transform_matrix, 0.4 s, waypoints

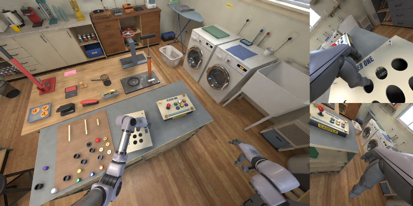R 399 -420 194, 0 0 -100, 100 0 0, 96, tips 15 -12 123, 26 105 124, 5 106 125, -16 106 122, -40 102 103. L 480 153 60, 5 -3 -100, -45 89 -5, 59, tips 15 -10 124, 24 -84 125, 5 -84 125, -12 -43 56, -28 -40 51. Base. Head 11 57. Camera 228 14 855, 53 11 -84, 20 -98 0
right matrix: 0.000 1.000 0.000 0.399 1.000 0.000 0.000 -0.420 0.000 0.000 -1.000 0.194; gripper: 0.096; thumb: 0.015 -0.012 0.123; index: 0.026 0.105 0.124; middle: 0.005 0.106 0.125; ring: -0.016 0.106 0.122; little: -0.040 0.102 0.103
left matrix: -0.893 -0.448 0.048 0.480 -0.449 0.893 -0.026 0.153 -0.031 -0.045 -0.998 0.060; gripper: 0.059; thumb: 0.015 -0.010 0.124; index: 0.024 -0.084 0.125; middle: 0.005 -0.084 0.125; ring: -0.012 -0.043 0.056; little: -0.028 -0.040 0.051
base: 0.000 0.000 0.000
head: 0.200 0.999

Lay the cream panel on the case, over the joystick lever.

right matrix: 0.000 1.000 0.000 0.398 1.000 0.000 0.001 -0.421 0.001 0.000 -1.000 0.193
left matrix: -0.893 -0.448 0.046 0.480 -0.449 0.893 -0.021 0.153 -0.032 -0.039 -0.999 0.059; gripper: 0.060; thumb: 0.015 -0.009 0.124; index: 0.024 -0.085 0.125; middle: 0.005 -0.085 0.125; ring: -0.011 -0.041 0.056; little: -0.027 -0.040 0.051
head: 0.197 1.000
